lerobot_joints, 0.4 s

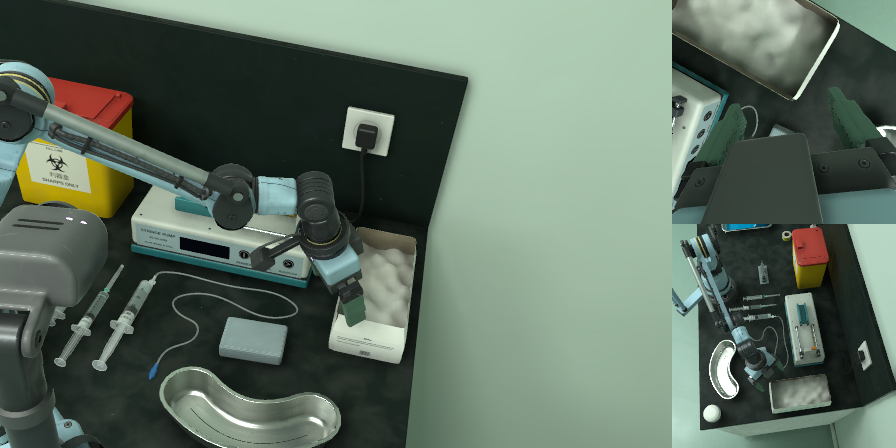R joints 28 27 117 11 74 -23, 458 -196 979, 34 4 -94, -11 -99 -8, 94. Camera -27 -727 1676, 51 59 -62, 81 -57 12
{"j1.pos": 27.9, "j2.pos": 26.8, "j3.pos": 116.7, "j4.pos": 11.4, "j5.pos": 73.7, "j6.pos": -22.7, "grip.pos": 100}

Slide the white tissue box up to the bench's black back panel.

{"j1.pos": 27.9, "j2.pos": 28.1, "j3.pos": 118.0, "j4.pos": 11.7, "j5.pos": 73.9, "j6.pos": -22.6, "grip.pos": 100}
